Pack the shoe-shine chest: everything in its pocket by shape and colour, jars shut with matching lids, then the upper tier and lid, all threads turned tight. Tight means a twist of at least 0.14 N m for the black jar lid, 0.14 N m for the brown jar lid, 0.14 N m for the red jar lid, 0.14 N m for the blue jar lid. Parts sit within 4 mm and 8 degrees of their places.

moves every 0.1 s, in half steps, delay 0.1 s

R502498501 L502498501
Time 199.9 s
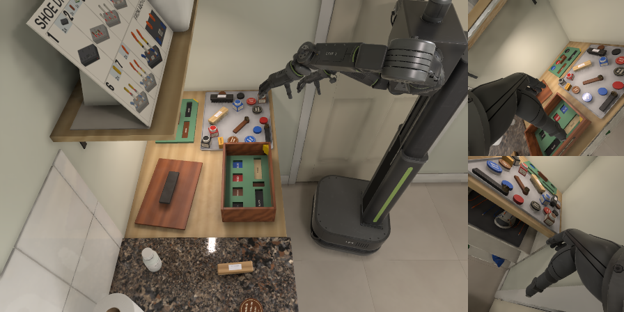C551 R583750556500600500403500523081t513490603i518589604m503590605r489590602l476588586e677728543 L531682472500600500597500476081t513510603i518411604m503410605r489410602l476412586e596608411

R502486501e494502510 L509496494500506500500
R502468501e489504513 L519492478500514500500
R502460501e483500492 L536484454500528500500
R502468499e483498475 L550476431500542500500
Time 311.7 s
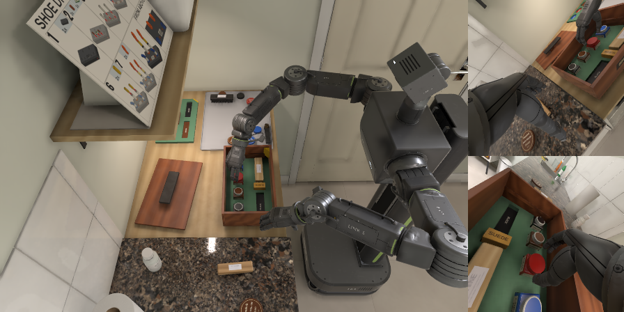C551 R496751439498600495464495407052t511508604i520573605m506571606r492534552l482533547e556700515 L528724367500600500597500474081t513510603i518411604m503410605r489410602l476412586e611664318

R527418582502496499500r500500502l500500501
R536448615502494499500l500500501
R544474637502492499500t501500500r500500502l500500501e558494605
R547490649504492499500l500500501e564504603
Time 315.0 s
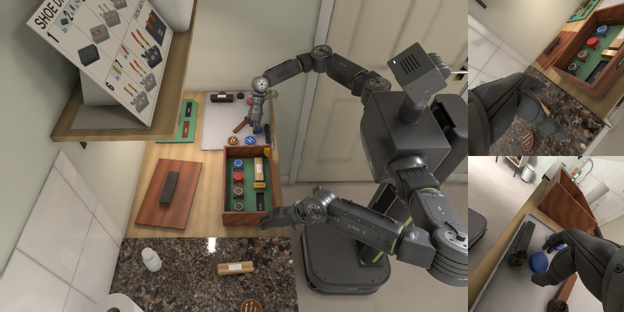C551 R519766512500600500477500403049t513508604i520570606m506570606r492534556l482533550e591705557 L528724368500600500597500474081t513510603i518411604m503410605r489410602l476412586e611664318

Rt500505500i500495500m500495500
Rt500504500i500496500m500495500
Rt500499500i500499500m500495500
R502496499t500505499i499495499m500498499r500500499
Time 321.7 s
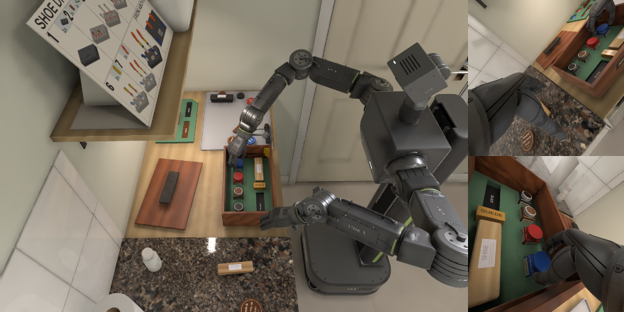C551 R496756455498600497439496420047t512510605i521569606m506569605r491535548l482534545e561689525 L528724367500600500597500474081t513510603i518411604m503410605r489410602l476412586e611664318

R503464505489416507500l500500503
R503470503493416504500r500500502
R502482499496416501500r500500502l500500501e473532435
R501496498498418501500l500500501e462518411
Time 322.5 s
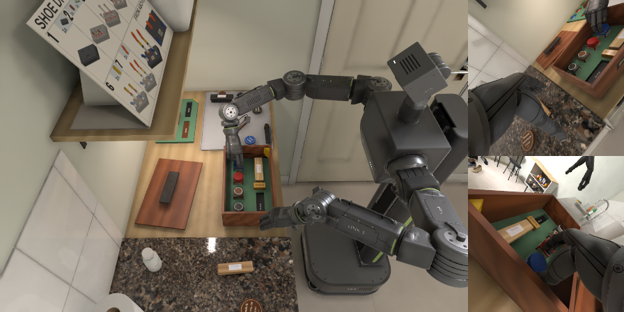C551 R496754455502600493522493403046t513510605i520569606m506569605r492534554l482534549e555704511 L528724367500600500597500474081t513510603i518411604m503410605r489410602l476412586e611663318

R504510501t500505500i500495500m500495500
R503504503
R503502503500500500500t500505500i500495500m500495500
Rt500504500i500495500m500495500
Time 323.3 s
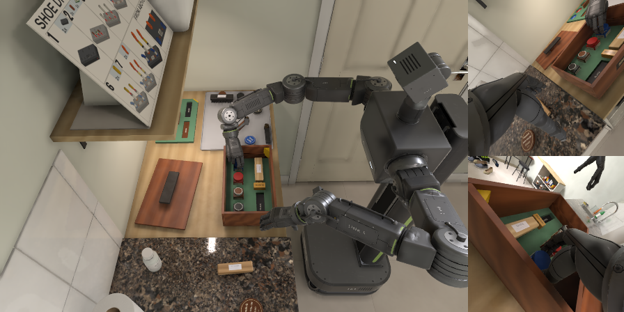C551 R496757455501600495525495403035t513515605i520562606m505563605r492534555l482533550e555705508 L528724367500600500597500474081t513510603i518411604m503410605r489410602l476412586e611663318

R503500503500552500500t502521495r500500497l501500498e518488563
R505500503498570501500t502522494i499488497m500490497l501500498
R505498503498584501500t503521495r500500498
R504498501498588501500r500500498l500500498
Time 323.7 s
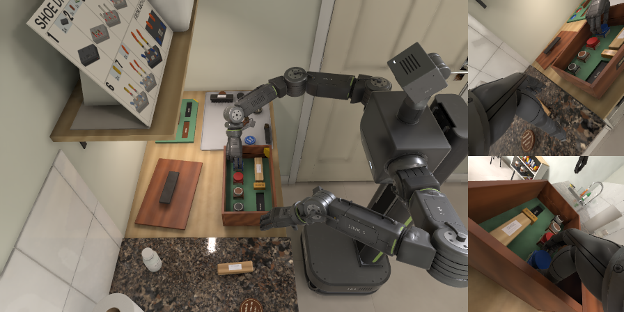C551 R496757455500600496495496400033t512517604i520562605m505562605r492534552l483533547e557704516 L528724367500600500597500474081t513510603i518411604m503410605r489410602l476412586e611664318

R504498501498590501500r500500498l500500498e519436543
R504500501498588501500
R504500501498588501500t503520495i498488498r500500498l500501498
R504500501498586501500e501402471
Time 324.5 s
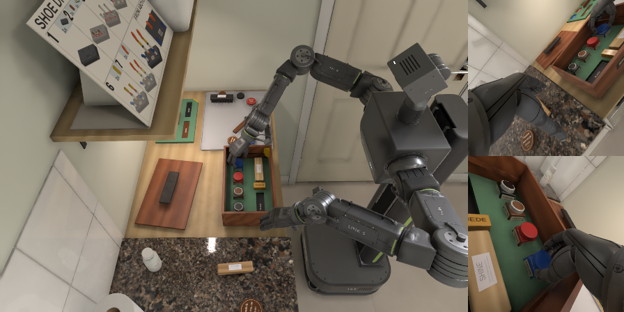C551 R497757455496600498413496451033t512517604i520562605m505562605r492534548l482534544e561682522 L528724367500600500597500474081t513510603i518411604m503410605r489410602l476412586e611664318

R502500501499592502500t504516496r500501499
R502500499501592502500t503515497m500491498e478510446
R502500499500590500500r500501500
R502500499500590500500t502516496r499501500e479498425
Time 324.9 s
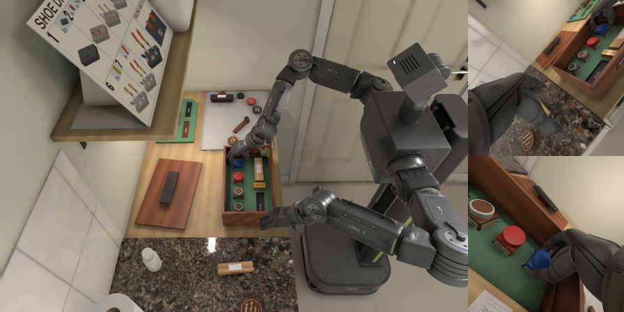C551 R496757456495600500400495501033t513517604i520563606m505562605r492535547l482535543e558683517 L528724367500600500597500474081t513510603i518411604m503410605r489410602l476412586e611664318

R502500499500578500500
R504500501502564499500
R504500501502540499500
hold
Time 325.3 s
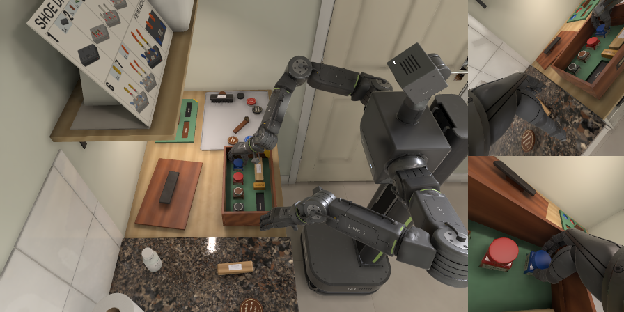C551 R496757455495600502409495542033t513516604i520562606m505562605r491536547l482535543e555683506 L528724367500600500597500474081t513510603i518411604m503410605r489410602l476412586e611664318

hold
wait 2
R502498501t501509499i499494499m500496499
R502496501t500501500i500499500m500499500
Rt500499500i500501500m500501500
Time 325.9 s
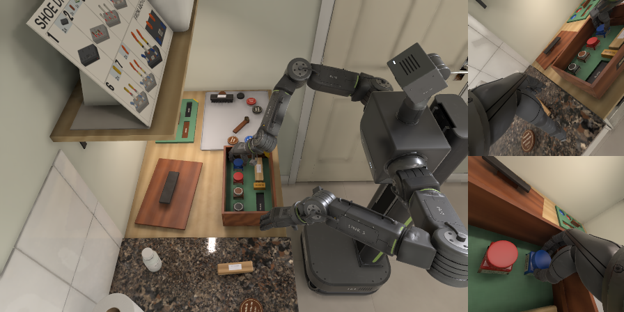C551 R496757455495600503412495546033t513516604i520562606m505562605r491536547l482535543e555684504 L528724367500600500597500474081t513510603i518411604m503410605r489410602l476412586e611664318

R502496501t500499500i500502500m500502500
R504496501501486502500t500498500i500502500m500502500
R504494501502470506500t500498500i500502500m500502500e507486521
R505486503502448508500t500495500i500505500m500505500r500499502l500499502
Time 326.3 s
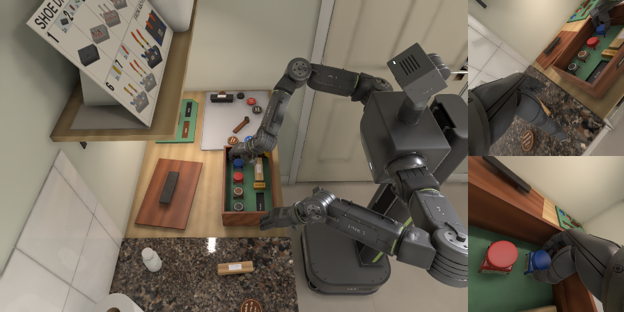C551 R496757455495600503411494545038t513514604i520565606m505564606r491536547l482535543e555684504 L528724367500600500597500474081t513510603i518411604m503410605r489410602l476412586e611664318

R503476503502430508500t500496500i500504500r500499503l500499503
R503472503500418506500l501498504e524480570
R503476503499412504500t500499500r500499505l501499504e526484570
R503484505499410502500e527488563
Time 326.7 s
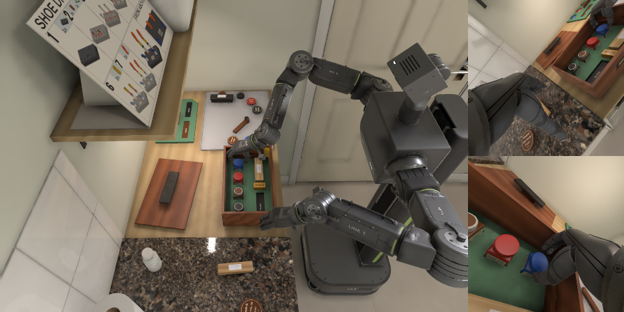C551 R496754455491600502401490511046t513510604i520569606m505569606r491535550l482534546e558680513 L528724367500600500597500474081t513510603i518411604m503410605r489410602l476412586e611664318

R503494503500410500500i500500499r500499504l500500503e523504556
R503502503499410498500e516518547
R501510504499412498500r500500502e510534539
R497516505501414498500e499544521
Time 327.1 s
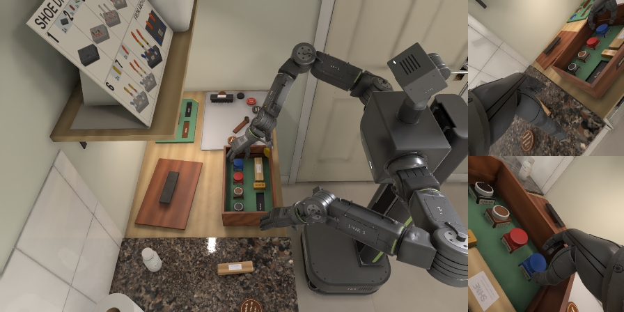C551 R497753455492600497409491461047t513510604i520569605m505569606r491533555l482533549e562680522 L528724367500600500597500474081t513510603i518411604m503410605r489410602l476412586e611664318

R495522503503418495500e492564510
R496504499499416498500e492582510
R500480500494414502500
R503468503491410504500
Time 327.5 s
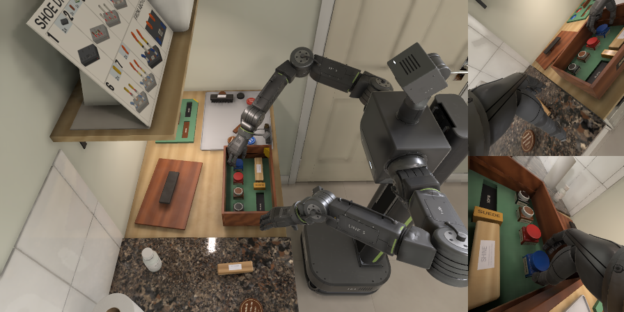C551 R496756456497600497437495422047t513510604i520569605m505569606r491534556l482533550e561688526 L528724367500600500597500474081t513510603i518411604m503410605r489410602l476412586e611664318

R503468503491408504500
R503480503492408502500
R502492499496410501500
R501516498502422501500e465524406
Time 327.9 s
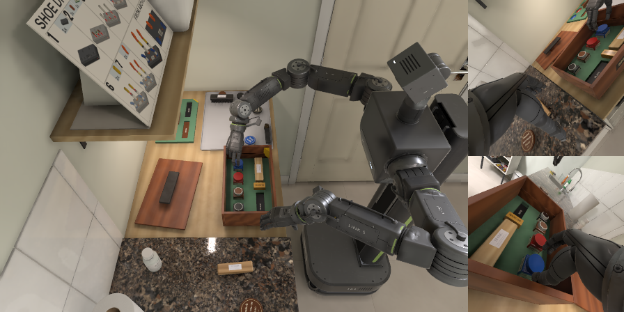C551 R496751456499600491484491402046t513510604i520569605m505569606r491534556l482533550e560701523 L529724368500600500597500474081t513510603i518411604m503410605r489410602l476412586e611664318

R503538497509436502500
R504540499511458501500
Rt500502500i500498500m500498499
R505510503t500505500i500495500m500494499
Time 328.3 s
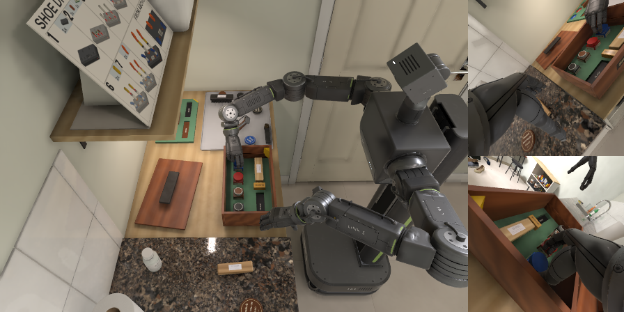C551 R496755455502600493523493403047t513510604i520569605m505569606r491534556l482533550e555705509 L528724367500600500597500474081t513510603i518411604m503410605r489410602l476412586e611664318

R503504503m500495500
R503504503t500505500i500495500m500495500
Rt500504500i500496500m500495500
Rt500504500i500496501m500501500
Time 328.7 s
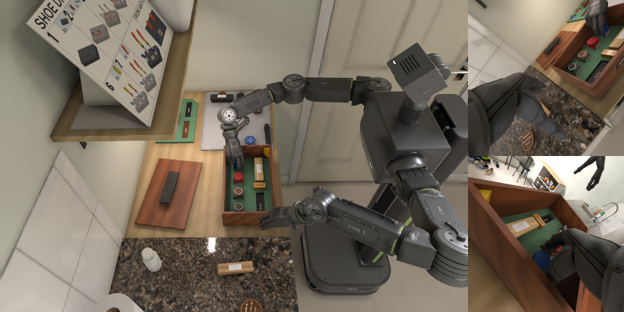C551 R496757455502600495526495404037t513514605i520564605m505564605r491534556l482533550e554705507 L528724367500600500597500474081t513510603i518411604m503410605r489410602l476412586e611664318

Rt500506499i500498500m500498499r500500499
R503500503501512502500t501514497i499495499m500494498r500500498l501500498
R504500501500526500500t501521495i499491498m500490497
R504500501500550500500r500500497
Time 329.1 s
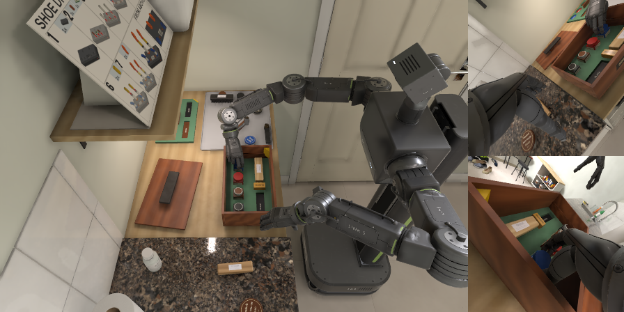C551 R496757455501600495523495403034t513517604i520563605m505563605r491534554l482533549e555705508 L528724367500600500597500474081t513510603i518411604m503410605r489410602l476412586e611664318

R504498501498568501500t502520495i499489498m500489497l501500498
R504498501499582502500r500500498e524472576
R502498501499586502500r500500498l500500498
R502498501498588501500
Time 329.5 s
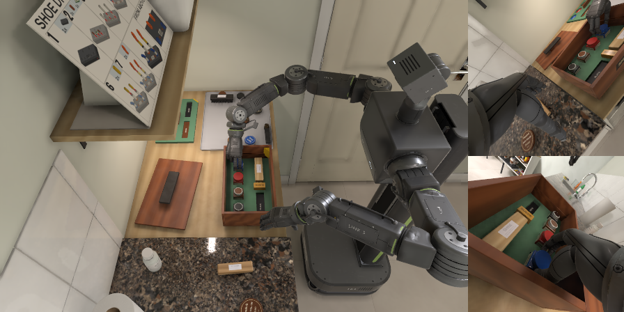C551 R496757455499600496485496401033t512517604i520562605m505562605r492534552l483533547e558703519 L528724368500600500597500474081t513510603i518411604m503410605r489410602l476412586e611664318

R504500501498590501500t502521495r500500498l500500498e515422525
R504500499498588501500
R504500501498586501500r500501498l500501498
R506500500498586499500e499428471
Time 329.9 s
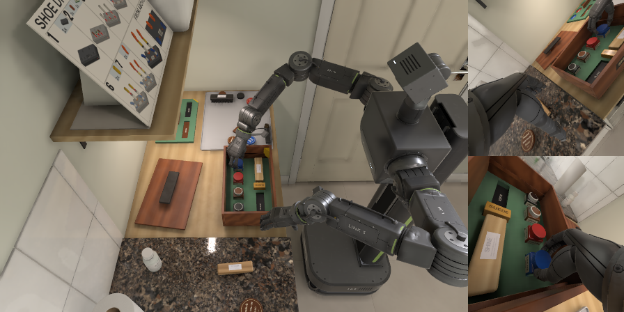C551 R496757455496600498438496421033t513517604i521562605m505562605r492533550l482533545e561691525 L529724367500600500597500474081t513510603i518411604m503410605r489410602l476412586e611664318

R504500501498586499500e497472482
R502500501498590501500t503520495r500501498l500501499
R501498502499592502500
R501498502499592502500
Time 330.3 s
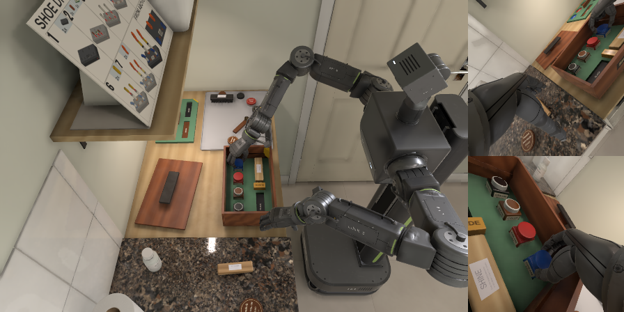C551 R497757455497600499408496460032t512517604i521562605m505563605r492535548l482534543e561682521 L528724367500600500597500474081t513510603i518411604m503410605r489410602l476412586e611664318

R502498499499592502500
R502500499501592502500e478508440
R502500499500590500500e477502427
R502500501500580500500
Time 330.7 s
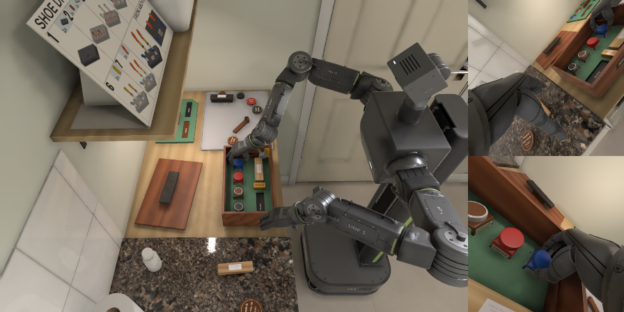C551 R496757455495600500401495511033t513517604i521562605m505562605r492535547l482535543e558684515 L528724367500600500597500474081t513510603i518411604m503410605r489410602l476412586e611664318

R502500501500566500500e486498439
R502500501502544499500t504519495m500490498r500501500
R502498501502524499500
hold
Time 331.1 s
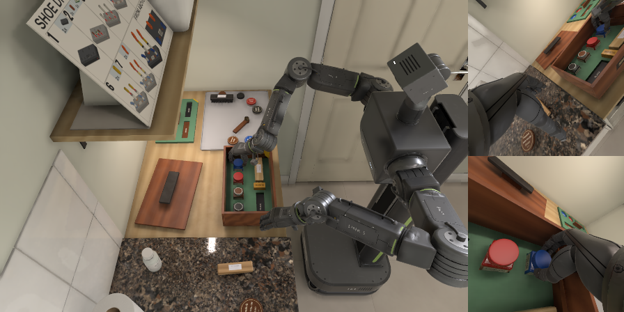C551 R496757455496600502411495544033t513517604i521562605m505562605r492535547l482535543e555684505 L528724367500600500597500474081t513510603i518411604m503410605r489410602l476412586e611664318

hold
Rt502518495i498490498m500491497
hold
Rt501517496
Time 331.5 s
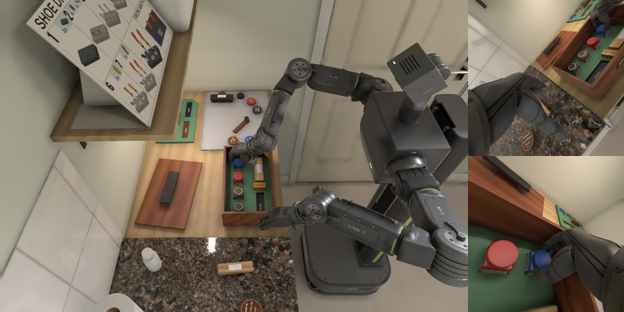C551 R496757455496600503412495547033t514517604i520563605m505562605r492536547l482535543e555684504 L528724367500600500597500474081t513510603i518411604m503410605r489410602l476412586e611664318

Rt501518496
Rt501517496i499491498m500492498
Rt501508498i499496499m500496499
R502496501t501500500i500501500m500501500
Rt500499500i500501500
Rt500498500i500501500m500502500
R503496503501490502500t500498500i500502500m500502500
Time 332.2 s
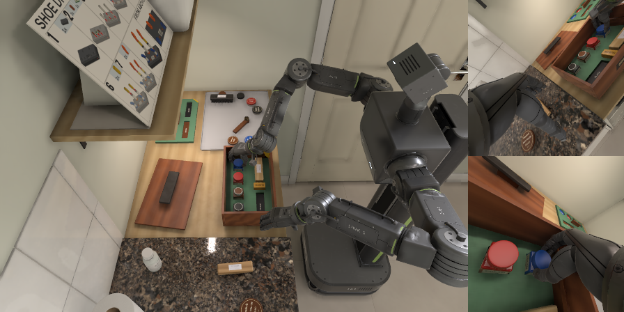C551 R496757455496600503412495547036t514515604i520564605m505564605r492536547l482535543e555684503 L528724367500600500597500474081t513510603i518411604m503410605r489410602l476412586e611664318

R503496503502476506500t500496500i500504500m500504500
R503490503502454508500t499495500i500505500m500504500r500500501l500500501
R505480503502434508500t499496500i500503500r500498505l501498505
R505474503500420506500t499498500i500501500r500499504l500499503e524478568
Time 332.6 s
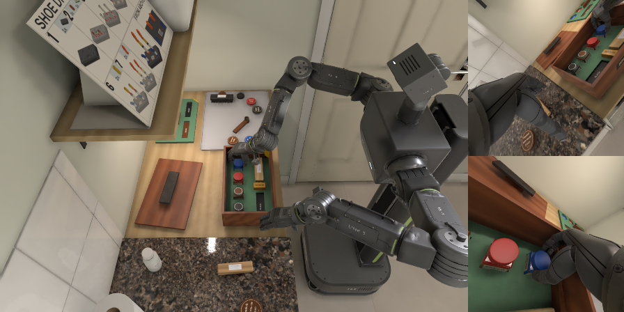C551 R496757455493600503407493536043t514512604i520568605m505567605r492536547l482535543e556683506 L528724367500600500597500474081t513510603i518411604m503410605r489410602l476412586e611664318

R503474503499414504500l501498503
R503480503499412502500r500500502l501499502
R503488503498410501500l501499502
R503500503498410501500e519510549
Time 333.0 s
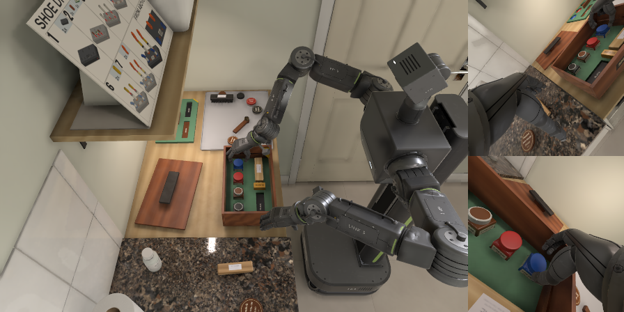C551 R497753455490600500401490489046t513510604i520569605m505569605r492535552l482533547e560680518 L528724367500600500597500474081t513510603i518411604m503410605r489410602l476412586e611664318

R502508506498410501500r500500502l500500501e512526540
R499516504501414498500l500500501e505536526
R495522503505418495500l500500501e495556512
R496510501503418497500r500500501e492578510
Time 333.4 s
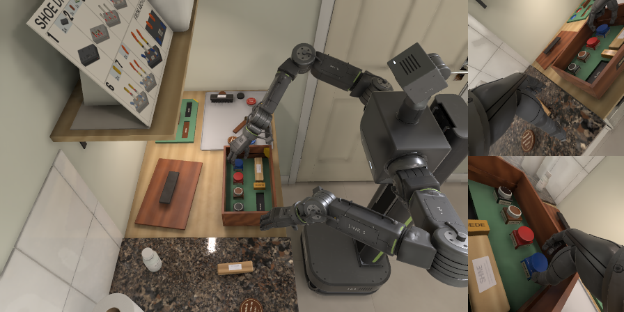C551 R497754456493600496419492442046t513510604i520569605m505569605r492534554l482532549e562682525 L528724367500600500597500474081t513510603i518411604m503410605r489410602l476412586e611664318

R498488501496414501500e495588512
R501470504491410504500l500501501e495584505
R503466503489408505500e489568482
R505476503492408502500
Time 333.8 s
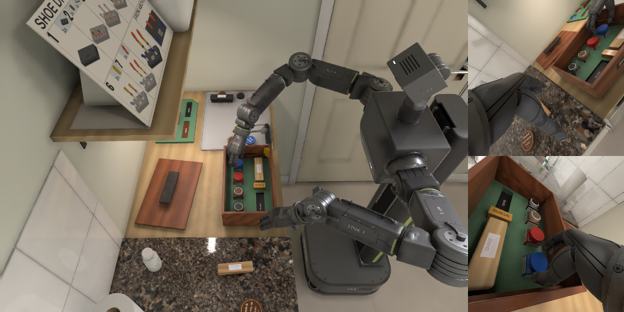C551 R496754456497600494455494411046t513510604i520569605m505569605r492534555l482532550e561695527 L528724367500600500597500474081t513510603i518411604m503410605r489410602l476412586e611664318

R502486499496410501500
R502508499500418500500
R501534498506432500500
R504542499511452501500
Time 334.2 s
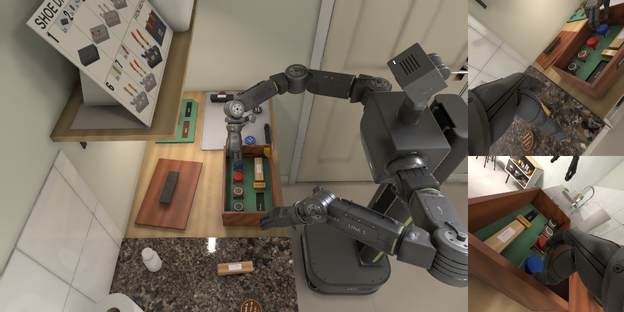C551 R496751456500600490505490401046t513510604i520569605m505569605r492534555l482533550e557703517 L528724367500600500597500474081t513510603i518411604m503410605r489410602l476412586e611664318

R504530501509472502500
R505514503t500505500i500495500m500495500
R505506503
R503504503i500495500m500495500
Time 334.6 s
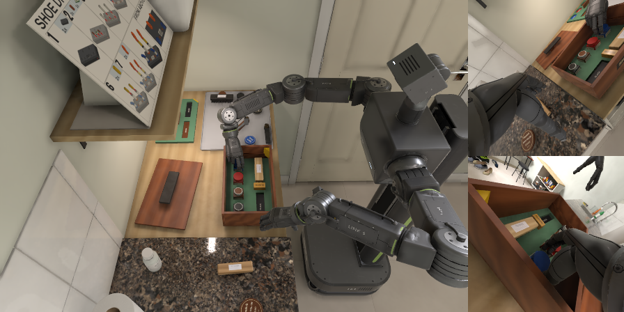C551 R496757455502600495526495404045t513511604i520568605m505568605r492534555l482533550e555706508 L528724367500600500597500474081t513510603i518411604m503410605r489410602l476412586e611664318

R502502501t500504500i500495500m500495500
Rt499504500m500499500
Rt500502500i500499500m500498500
R502500501500508500500t500511498i499496499m500495498r500500499l500500498
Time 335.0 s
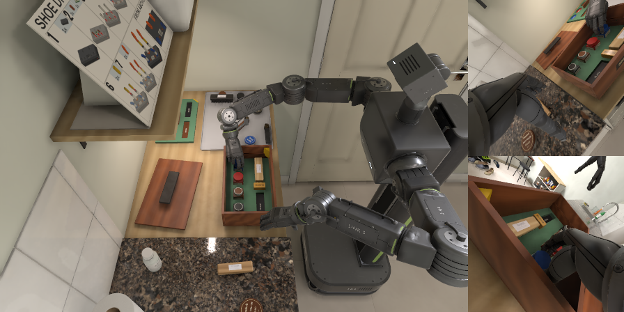C551 R496757455502600495526495404036t513515605i520563605m505563606r492534555l482533550e554706507 L528724367500600500597500474081t513510603i518411604m503410605r489410602l476412586e611664318

R502500501500522500500t501519496i499492499m500491497r500500497
R503500503500542500500t501521495i499491498m500490497e514486552
R505498503501564502500t502521495i499489498m500489497l501500498
R505498503498578501500t502521495r500500498
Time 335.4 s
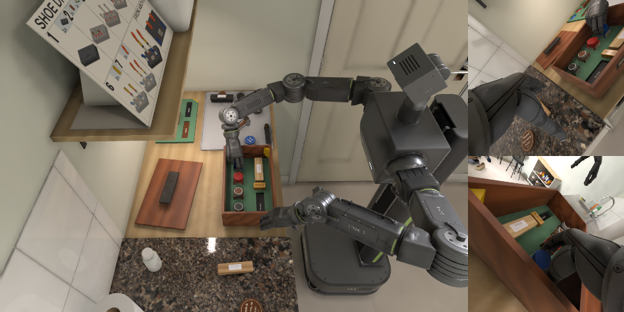C551 R496758455501600496516495401033t513517604i520562605m505562605r492534553l482533548e555705511 L528724367500600500597500474081t513510603i518411604m503410605r489410602l476412586e611664318

R504498501498586501500r500500498l501500498
R502498501498588501500r500500498l500500498
R502498501498590501500e517428533
R504498501499590502500t503520495i498490498r500500498l500500498
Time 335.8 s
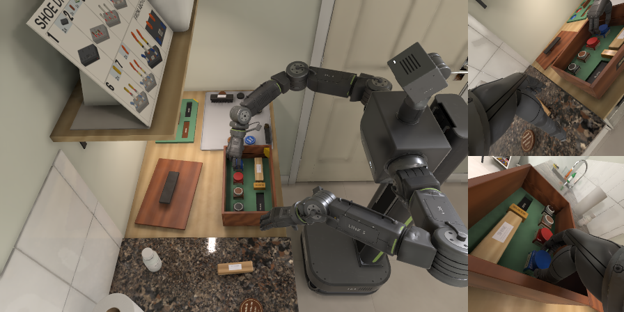C551 R496758455499600497470496405032t512517604i521561605m505562605r492534551l483533546e560700523 L528724367500600500597500474081t513510603i518411604m503410605r489410602l476412586e611663318

R504500501498588501500e505402486
R506500500498588499500t502519495i498491498m500490497r499501498l500501498e501432481
R506500500498588499500e498470484
R502500501498590501500t503518495
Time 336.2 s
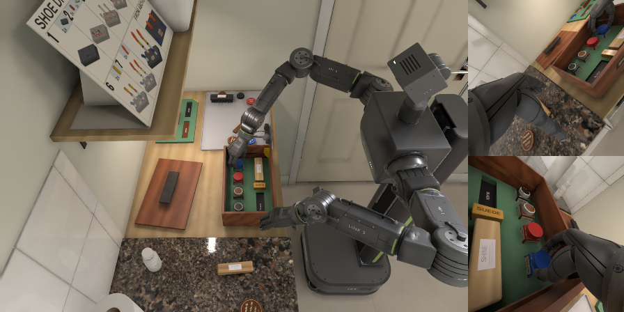C551 R496758455497600498427496432032t512517604i520562605m505562605r492534549l482533544e561685523 L528724367500600500597500474081t513510603i518411604m503410605r489410602l476412586e611664318

R502498501499592502500t504517496r500501499l500501499
R502498499499592502500
R502498499499592502500t503519495i498488498m499488497r500501499
R502498499501590502500e476510440
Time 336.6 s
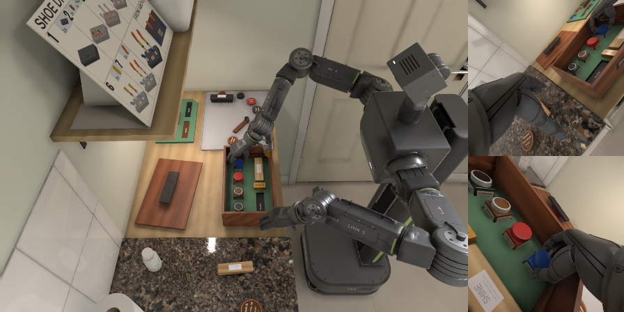C551 R497758456496600499403496476033t514517604i520562605m505563605r491535547l482535543e560685520 L528724367500600500597500474081t513510603i518411604m503410605r489410602l476412586e611664318

R502498499501590502500e477496425
R502500501502584499500
R502500501502570499500t503518496i498490498m500489497e484494430
R503500503500550500500t505517496m500490497
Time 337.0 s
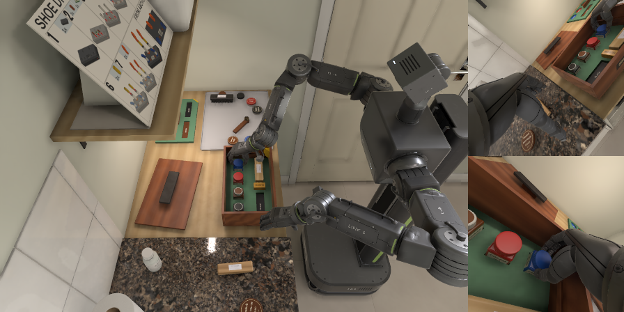C551 R496758455495600501404495526032t512517604i520562605m505562605r491536547l482535543e556685510 L528724367500600500597500474081t513510603i518411604m503410605r489410602l476412586e611663319

R503498503500528500500t506516497i498491498
Rt507515497i498492498m500491497
Rt507514497
Ri498493499m500492498
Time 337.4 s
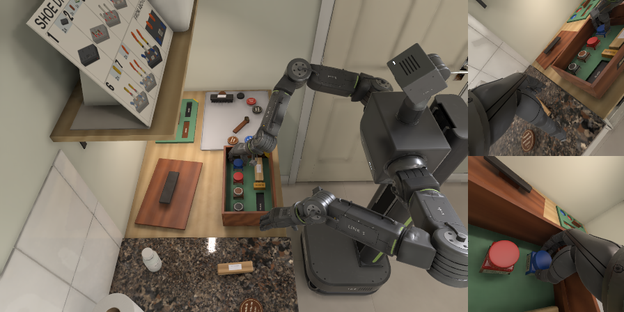C551 R496758455495600502411495546033t510517604i520561605m505563605r491536547l482535543e555684504 L528724367500600500597500474081t513510603i518411604m503410605r489410602l476412586e611663319

Rt508515497m499491498
Rt506512498i499494499m499493498
R505498503t502504499i500498499m500497499
R505496503501502502500t499499500i500500499m501500500
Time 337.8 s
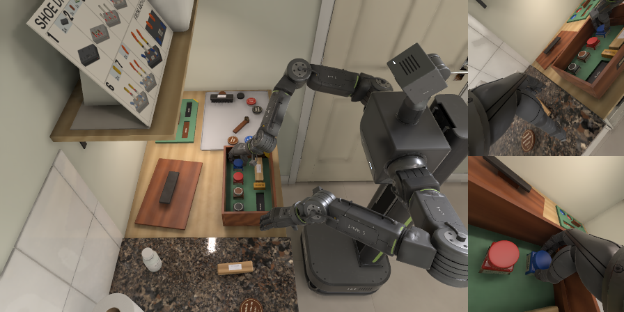C551 R496758455495600502412495546033t511517604i521562605m505563606r491536547l482535543e555684504 L528724367500600500597500474081t513510603i518411604m503410605r489410602l476412586e611664319

R505496503503502503500t500498500i499501500m500501500
R503496503503500505500t500498500i499502500m500502500e500492492
R504496501503490505500t500498500i499502500m500503500
R502494501502476506500t500495500i500505500m500505500r500499501l500500501
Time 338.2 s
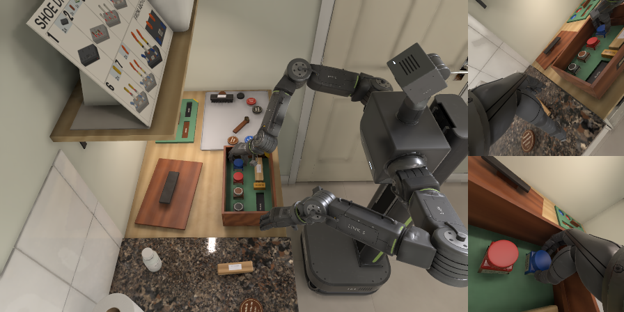C551 R496757455494600504412493547037t510514604i521564605m505564606r491536547l482535543e555684504 L528724367500600500597500474081t513510603i518411604m503410605r489410602l476412586e611664318

R502486501502460506500t501496500i500504500r500498503
R503478503501448504500t502497500r500499505l500498504
R503474503501438502500r500499504l500499503
R503478503500436500500l501498505e520484555
